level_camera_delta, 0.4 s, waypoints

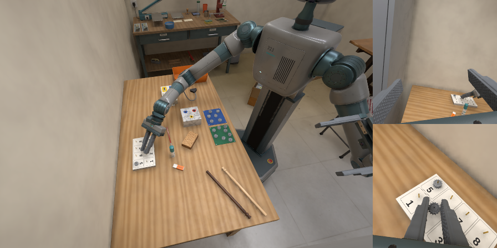R -249 799 494, -40 72 -57, -82 0 58, 23. L 403 412 255, -99 7 -13, -14 -34 93, 128. Base. Camera 864, -2 76 65, 100 2 0

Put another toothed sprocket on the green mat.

R635457562502476499496 L500500500 B500500500
